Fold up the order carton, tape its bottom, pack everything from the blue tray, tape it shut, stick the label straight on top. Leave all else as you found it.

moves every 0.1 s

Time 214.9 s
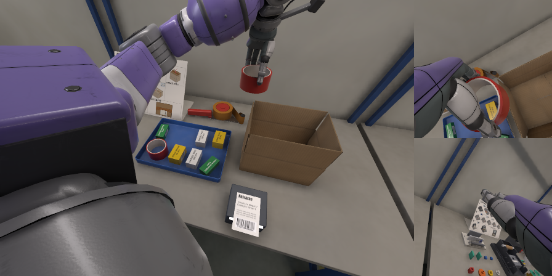C547 R644566230533587537557450565030t555604574i526644597m504653602r482647595e578518134 L540560366495596473485472405087t516502625i520400626m504400626r488403622e468535347 E551548

L540534488500508499500e522503499
L535542489500507499500e520513498
L531548490500506499500t499490501i500505501e519520496
L522539493500504499500e513517496
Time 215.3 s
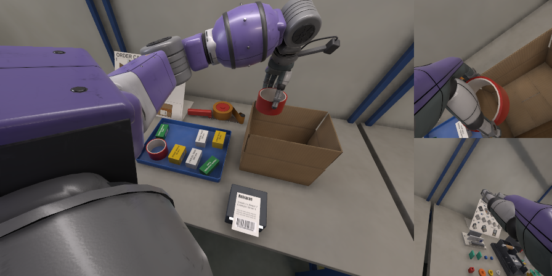C547 R644566230533587537557450565030t555604574i526644597m504653602r482647595e578518134 L555578361492596473475472407087t516502625i520400626m504400626r488403622e477540346 E551548

L510518497
L501506499
hold
hold
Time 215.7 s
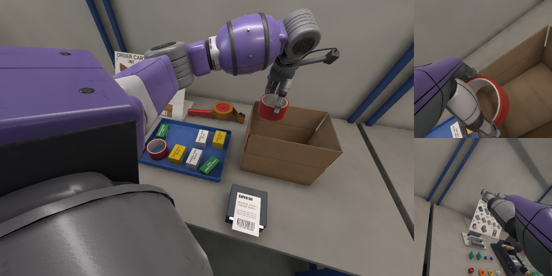C547 R645566230533587537557450565030t555604574i526644597m504653602r482647595e578518134 L556581361493596473474472407087t515502625i521400626m504400626r488403622e479542345 E551548

hold
L500514499
L500528498
L500538498
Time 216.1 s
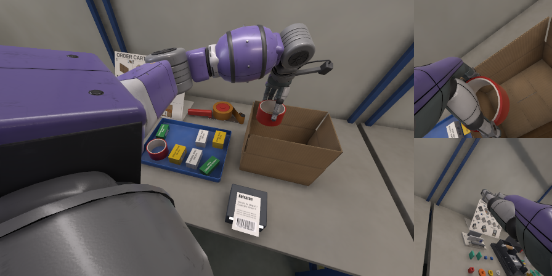C547 R645566230533587537557450565030t555604574i526644597m504653602r482647595e578518134 L556589360493596473474472407087t515502625i521400626m504400626r488403622e478545345 E551548

L500539499
L500543499
L500546500t498490501
L500549500e500516495
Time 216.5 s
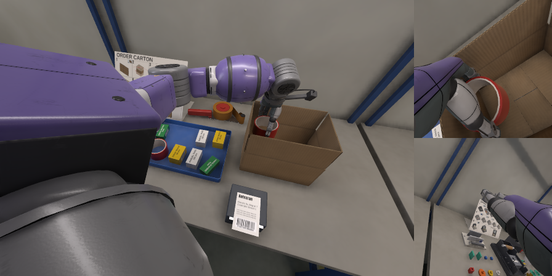C547 R645566230533587537557450565030t555604574i526644597m504653602r482647595e578518134 L556608360493596473474472408087t515502625i521400626m504400626r488403622e478552343 E551548

L500549500e502516495
L500548500e503518494
L500546499e504518493
L500539499
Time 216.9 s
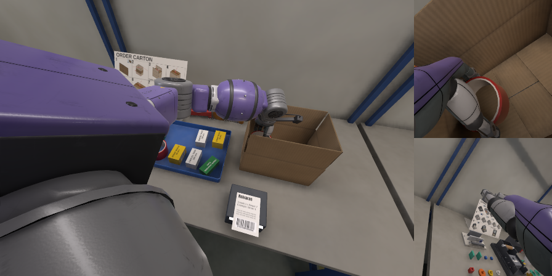C547 R644566230533587537557450565030t555604574i526644597m504653602r482647595e578518134 L556628360493596473474472408087t514502624i521400626m504400626r488403622e479559340 E551548

L499533500
L500526500
L500520500t501490501
L500511500
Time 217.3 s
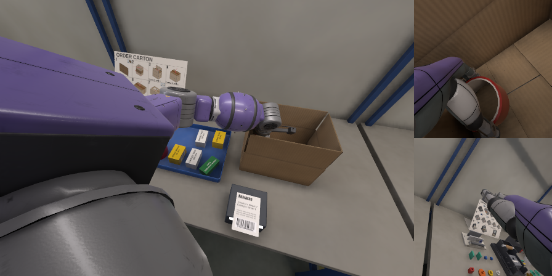C547 R644566230533587537557450565030t555604574i526644597m504653602r482647595e578518134 L556638360493596473474472408087t514502624i521400626m504400626r488403622e481564337 E551548

L500504500
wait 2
Lt500495501i499502501m501504500
Lt500501500i500501500m500501500
Li500499500m500499500r500499500
Lt500501500m500498500r500498500
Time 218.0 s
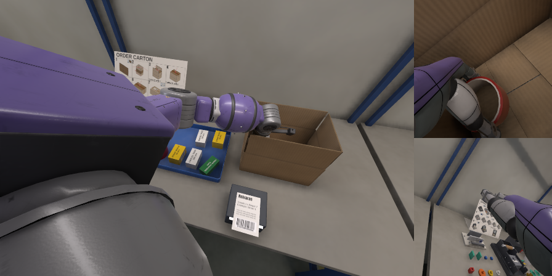C547 R644566230533587537557450565030t555604574i526644597m504653602r482647595e578518134 L556639360493596473474472407090t515504624i521400626m504399625r488403622e481565337 E551548

Lt500501500i500498499m500497500r500497500
Lt500502500i500498499m500497500r500496500
Lt500503500i500497499m500498500
Li500495498m500501500r500498500
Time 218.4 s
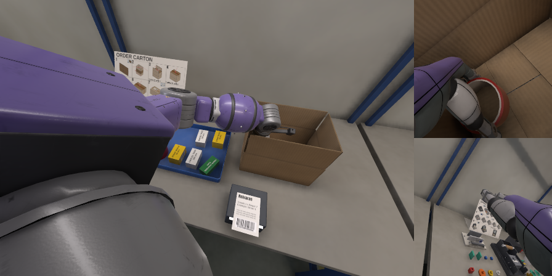C547 R644566230533587537557450565030t555604574i526644597m504653602r482647595e578518134 L556639360493596473474472407095t515508624i521399626m504396625r487399622e481565337 E551548

Lm500501500
Lt500499500i500498499
L500493500i500499500
L500481500i500499500
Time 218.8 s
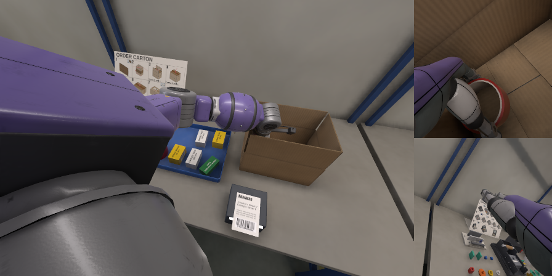C547 R644566230533587537557450565030t555604574i526644597m504653602r482647595e578518134 L556636360493596473474472407095t515508624i521399626m504397625r487398622e480564337 E551548

L500468500t500501500r500499500
R500500500 L500459500t500502500i500499500r500497500
L500451500i500499500m500499500e495479510
L500448500i500498500e496477509
